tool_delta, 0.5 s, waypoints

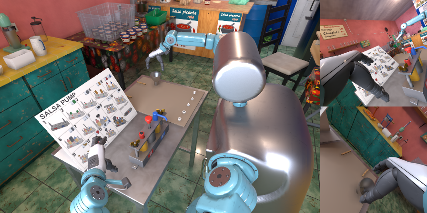R -48 578 1096, 0 100 -1, -93 0 36, 85, tips 15 -3 124, 22 96 126, 4 97 125. L -197 555 415, 9 77 64, 40 56 -73, 96, tips 15 12 123, 21 -106 124, 4 -106 125. Base. Camera 730, -2 63 77, 100 3 0

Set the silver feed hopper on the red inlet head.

R477509526499499494499t500500500i500499500m500500500 L500500500 B500500500
